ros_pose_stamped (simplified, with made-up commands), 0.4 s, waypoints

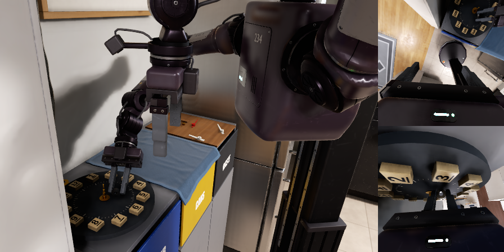R 452 -80 51, 15 72 -67, -98 21 0, 23. L 329 159 342, 0 0 -100, -28 -96 0, 110. Base. Camera 365 605 553, -14 -90 -40, -99 14 5
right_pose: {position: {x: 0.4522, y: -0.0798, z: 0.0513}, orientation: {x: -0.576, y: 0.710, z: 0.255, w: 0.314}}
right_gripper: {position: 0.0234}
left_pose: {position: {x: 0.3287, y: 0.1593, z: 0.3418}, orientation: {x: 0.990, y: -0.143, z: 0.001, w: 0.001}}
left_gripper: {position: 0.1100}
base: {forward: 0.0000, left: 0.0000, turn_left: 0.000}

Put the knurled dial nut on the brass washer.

right_pose: {position: {x: 0.4508, y: -0.0814, z: 0.0531}, orientation: {x: -0.579, y: 0.715, z: 0.249, w: 0.303}}
right_gripper: {position: 0.0148}
left_pose: {position: {x: 0.3285, y: 0.1599, z: 0.3417}, orientation: {x: 0.990, y: -0.144, z: -0.002, w: -0.001}}
base: {forward: -0.0004, left: -0.0003, turn_left: 0.000}
